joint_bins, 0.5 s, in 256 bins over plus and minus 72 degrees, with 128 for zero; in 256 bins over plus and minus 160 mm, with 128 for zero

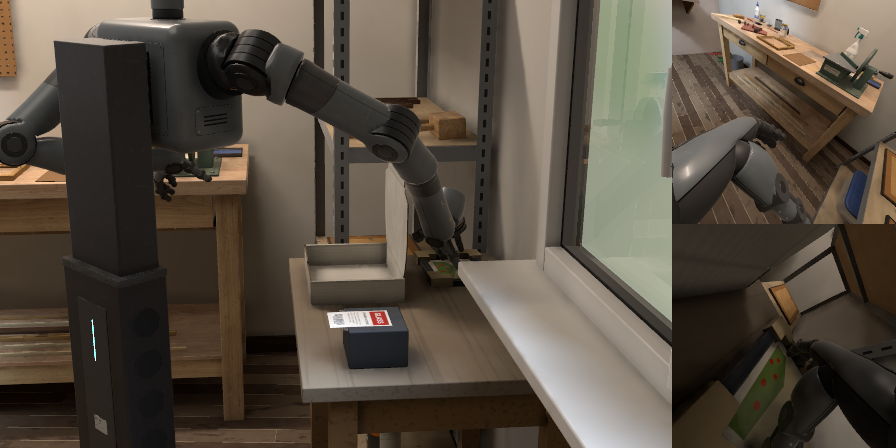R joints 45 51 -89 60 0 4 49, 649 -285 14, 32 -21 -93, 61 79 3, 96, tips 16 -25 116, 31 119 114, 6 121 116, -19 121 113. L joints -52 22 -31 141 -49 -75 157, 296 297 189, 74 -1 -68, 26 -92 30, 96, tips 17 13 122, 29 -106 123, 6 -107 125, -18 -107 121. Torso joints 809. Base. Camera -1017 -1499 699, 69 67 -27, 70 -72 0

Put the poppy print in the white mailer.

126 127 131 128 127 128 126 255 129 128 125 128 131 126 128 129 127 128 130 126 128 128 128 128 128 128 128 255 128 128 128 128 128 128 128 128 128 128 128 128 128 128 128 128
